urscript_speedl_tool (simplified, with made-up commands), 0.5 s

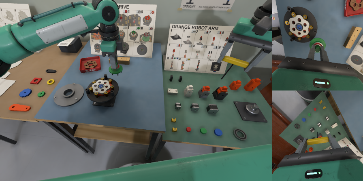R 323 247 324, -1 100 1, -83 -1 56, 71. L -95 332 430, 0 100 1, 10 -1 99, 19. Base. Camera 485, 0 77 64, 100 0 0

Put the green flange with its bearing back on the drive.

right: speedl(in_tool([0.000, 0.000, 0.000, 0.00, 0.00, 0.00]), a=5)
right: rq_move(113)
left: speedl(in_tool([0.074, -0.121, -0.005, 0.00, 0.00, 0.00]), a=5)
left: rq_move(255)
set_base([0.000, 0.000, 0.000])
